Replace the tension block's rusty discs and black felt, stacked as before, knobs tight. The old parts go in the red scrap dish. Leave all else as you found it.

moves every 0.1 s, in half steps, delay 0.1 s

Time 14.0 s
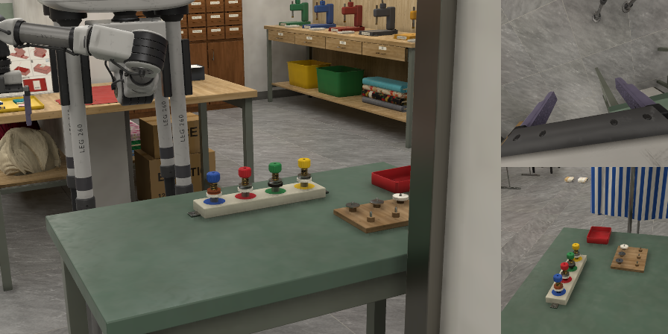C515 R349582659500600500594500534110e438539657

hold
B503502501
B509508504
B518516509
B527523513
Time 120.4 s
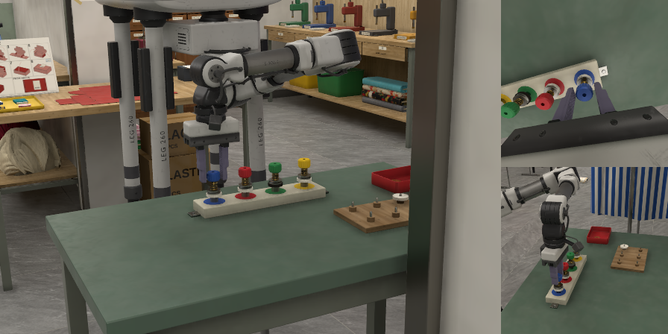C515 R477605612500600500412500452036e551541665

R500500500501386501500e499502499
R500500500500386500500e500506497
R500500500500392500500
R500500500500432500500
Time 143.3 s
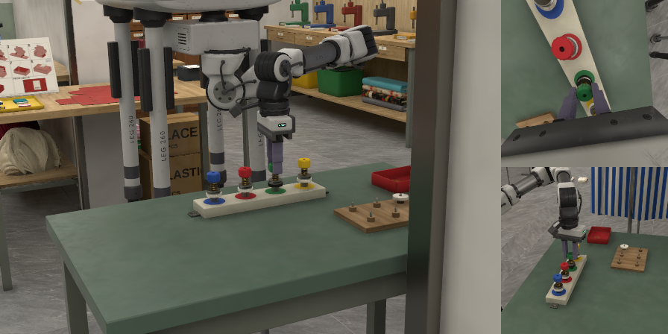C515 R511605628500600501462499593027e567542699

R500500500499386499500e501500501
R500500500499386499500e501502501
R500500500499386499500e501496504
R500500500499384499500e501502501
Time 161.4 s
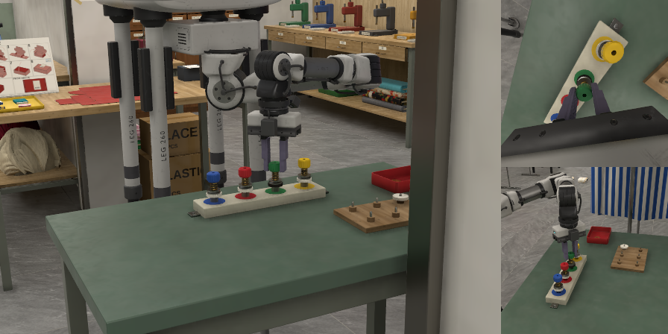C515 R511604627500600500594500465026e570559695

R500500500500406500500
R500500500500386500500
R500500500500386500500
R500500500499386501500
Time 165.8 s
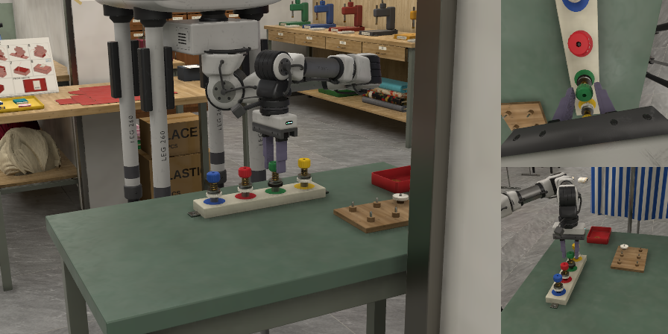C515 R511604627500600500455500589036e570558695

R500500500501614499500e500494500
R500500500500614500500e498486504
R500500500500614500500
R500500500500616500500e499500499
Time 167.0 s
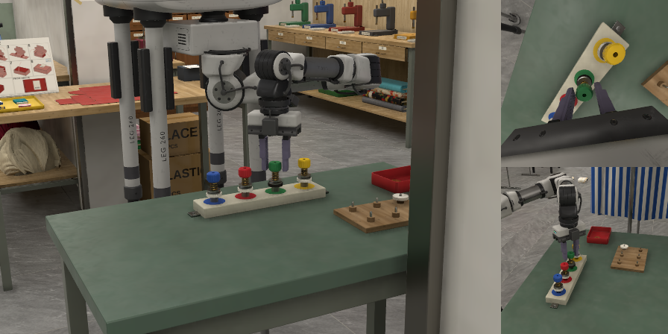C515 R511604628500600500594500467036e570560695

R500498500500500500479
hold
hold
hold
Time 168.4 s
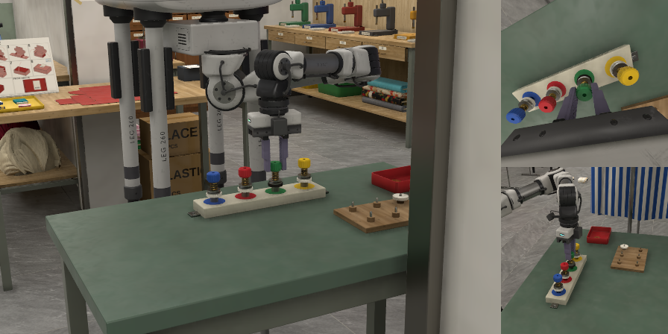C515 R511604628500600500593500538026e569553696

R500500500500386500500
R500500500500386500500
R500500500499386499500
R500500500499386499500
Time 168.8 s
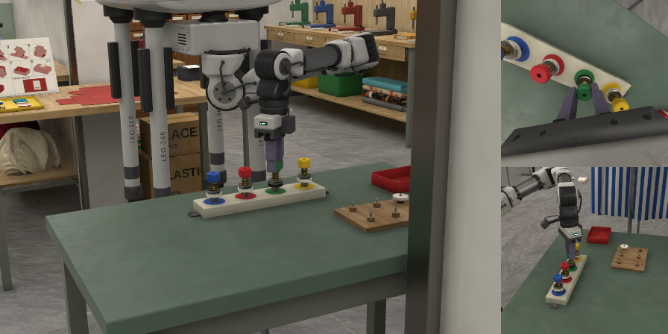C515 R511604628500600501534499594026e567546698

R500500500499386501500e498492504
R500500500499386501500
R500500500499384499500e503506500
R500500500499384499500
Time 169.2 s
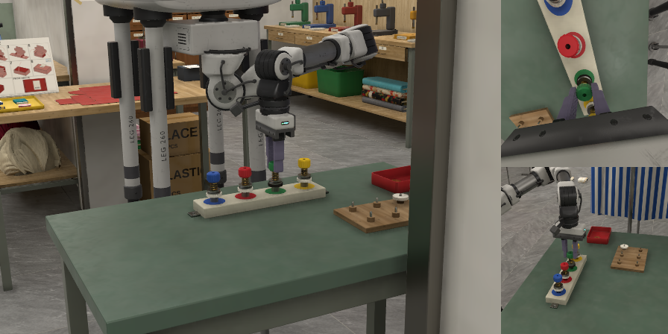C515 R511604628500600501453499588026e566541699

R500500500499386501500e501504501
R500500500500386500500e503504500
R500500500499386499500e500500500
R500500500499386499500e501504501
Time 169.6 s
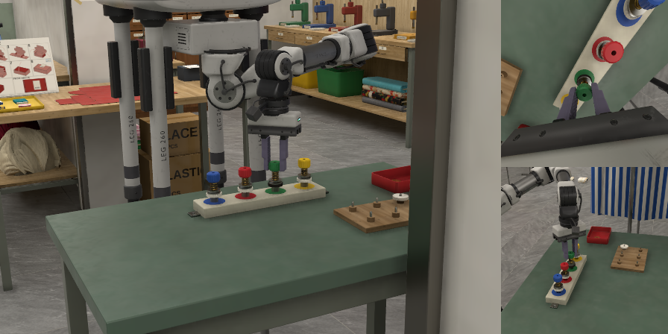C515 R511604628500600501403500524026e566542699

R500500500500384500500
R500500500500384500500e501502501
R500500500499386499500e500500500
R500498500500386500500e500502497
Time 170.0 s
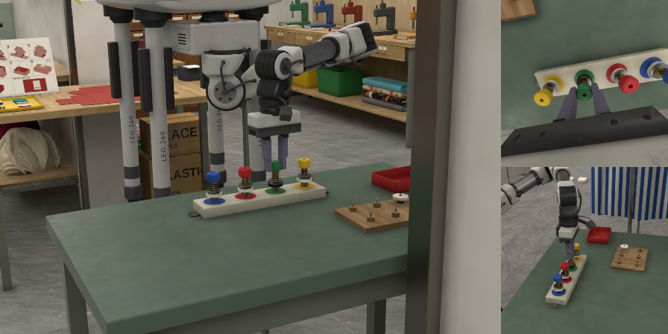C515 R511604628500600500417500444026e566541699

R500498500500386500500e500498500
R500496500499386499500e503504500
R500496500500386500500e501502501
R500496500499392501500
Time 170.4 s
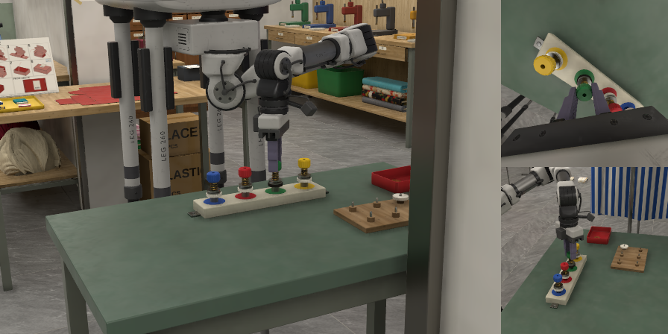C515 R511604628500600500486500401026e566542699

R500496500499430499500
hold
hold
hold
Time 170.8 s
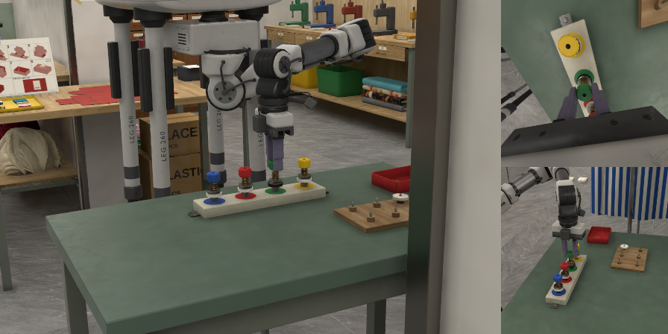C515 R511603628501600500537500407026e565538700

R500490500
R503480497
R516480490
R530488479e506508503
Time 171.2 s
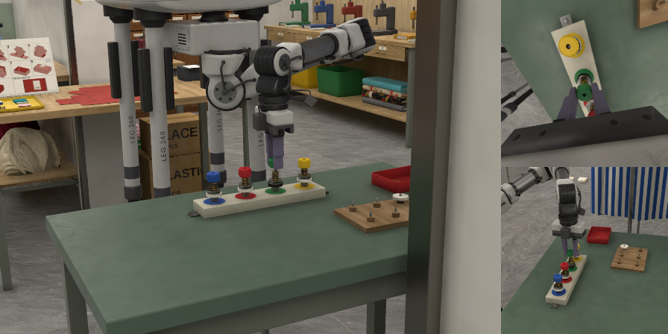C515 R511601627500600500536500407026e565538700

R552494461e506516494
R572498448
R583500440
R586502437
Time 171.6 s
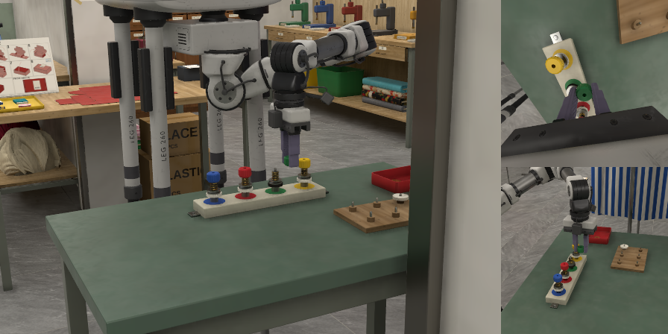C515 R521599620500600500536500407026e566540699

R588512435
R586528437
R580548442
R569560451
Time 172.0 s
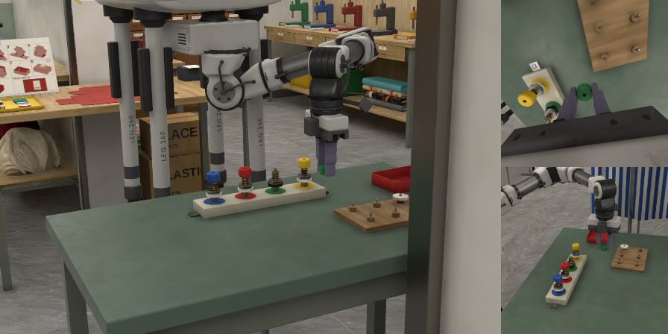C515 R540602607500600500536501407026e566544693

R545550466
R523530481
R509514492
R503506497
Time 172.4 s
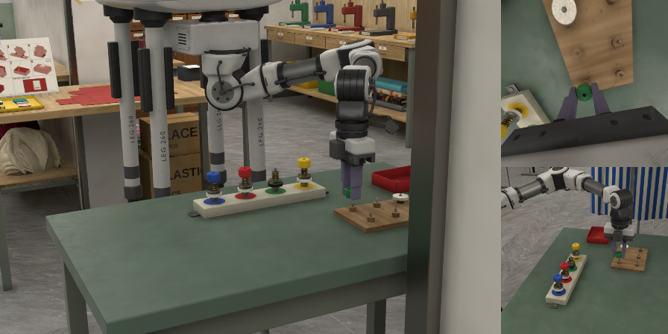C515 R550612599500600500536500407026e566550688

hold
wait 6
R500502500
R500506500
R500510500
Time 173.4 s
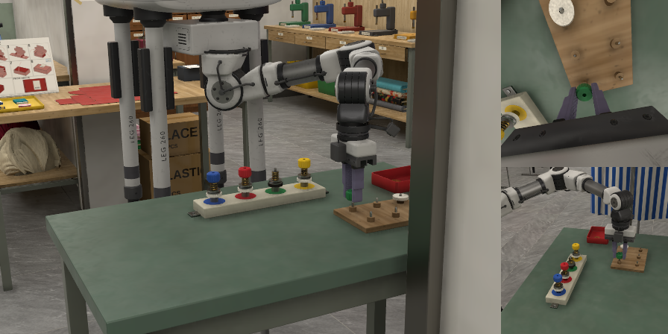C515 R551613599500600500536500407026e566551688

R500514500
R500514500
R500512500
R500508500
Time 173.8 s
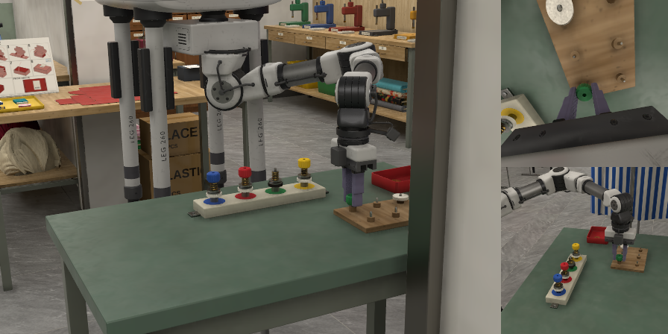C515 R551616599500600500536500407026e567552688

R500506500500500500511
hold
hold
hold
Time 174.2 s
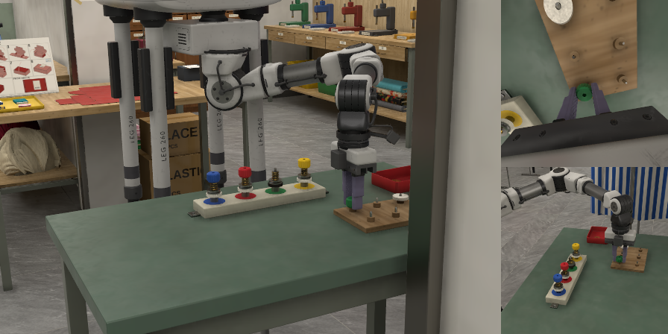C515 R551617599500600500536500407026e567553688

hold
hold
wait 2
R500492500500502500500
R499478501500506500500
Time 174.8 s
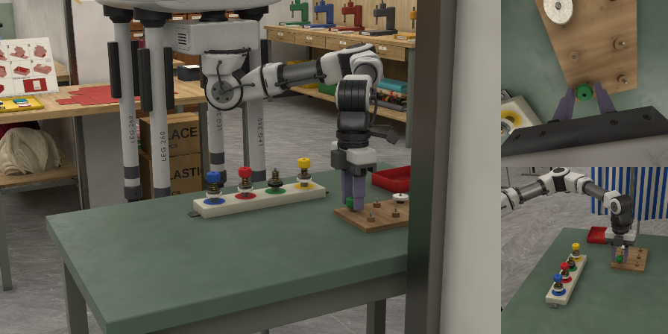C515 R551617599500600500536500407037e567553688

R494456506500510500500e498486504
R487440510500512500490
R467434523500512500500
R445440538500514500500
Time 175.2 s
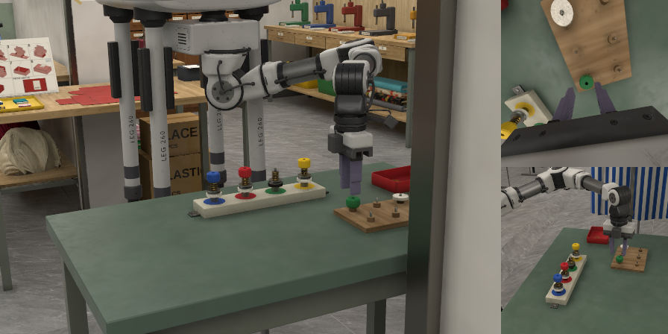C515 R549607600500600500529500404037e566549689

R428460552500514500500
R420482561501514501500
R415496562501514501500
R412500562501514501500
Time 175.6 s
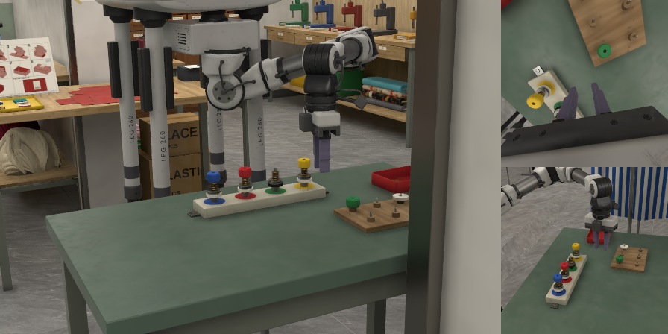C515 R533600612501600499519499402027e566543696

R414502560501512501500e502496517
R418502559501512501500e501498510
R435504548501514501500
R453508534501514501500
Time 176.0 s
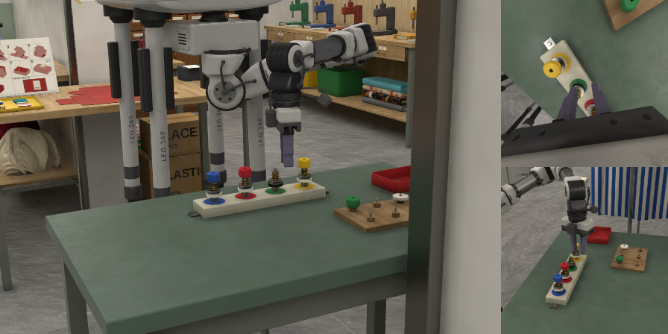C515 R516600624501600499510499400027e566541699

R474528519501514501500
R490544507501514501500
R497540500500512500500
R499526499500508500500
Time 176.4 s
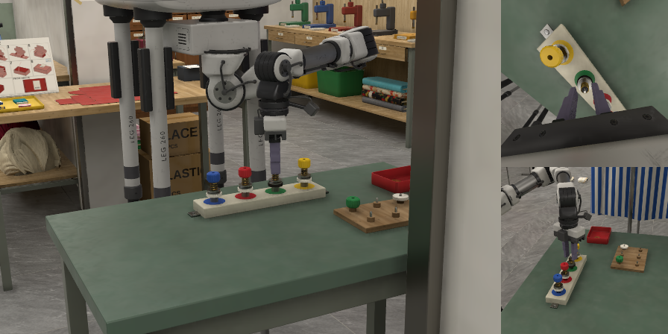C515 R511606628500600500500500400027e567543699

R500514500
hold
R501502499
R501502499500500500482
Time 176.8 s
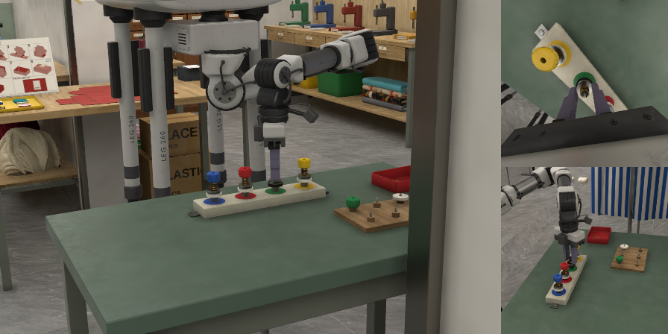C515 R511609628500600500497500400027e567545698

hold
R500500500
hold
hold
